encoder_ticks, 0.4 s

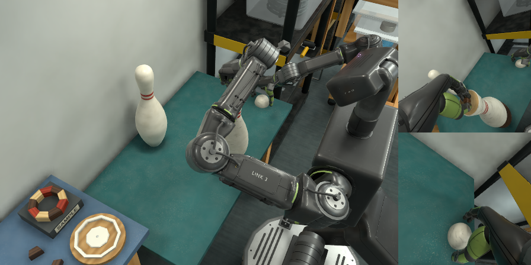R joints 52 88 -75 120 -139 52 -111, 408 -418 26, -1 0 -100, 96 -29 -1, 80, tips 15 -1 124, 24 94 125, 7 94 125, -10 40 66, -22 39 59. L joints 113 17 -67 105 86 -96 63, 389 -37 381, 0 0 -100, -90 44 0, 7, tips 16 -35 124, 24 -56 126, 7 -58 125, -10 -43 56, -22 -42 51. Torso joints 279. Base. Camera 78 777 1128, 32 -59 -74, -88 -47 -1
2642,3054,1193,3414,465,2638,782,80,15,-1,124,24,94,125,7,94,125,-10,40,66,-22,39,59,3330,2242,1286,3239,3021,954,2770,7,16,-35,124,24,-56,126,7,-58,125,-10,-43,56,-22,-42,51,279,0,0,2048

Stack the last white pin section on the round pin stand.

2642,3054,1192,3414,465,2638,782,80,15,-1,124,24,94,125,7,94,125,-10,40,66,-21,39,59,3327,2242,1284,3242,3018,956,2772,0,18,-49,120,22,-49,123,6,-53,123,-10,-43,56,-21,-41,51,279,0,0,2048
